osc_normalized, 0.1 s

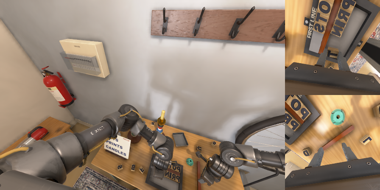R 331 -317 72, 0 0 -100, 82 -58 0, 60. L 308 -46 57, 0 0 -100, -100 2 0, 33. Base. Camera 133 15 822, 75 15 -65, 19 -98 0

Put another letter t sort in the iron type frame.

[0.000, 0.000, 0.000, 0.000, 0.000, 0.000, -0.09, 0.003, -0.050, -0.023, -0.006, 0.001, -0.053, 0.58, 0.000, 0.000, 0.000]
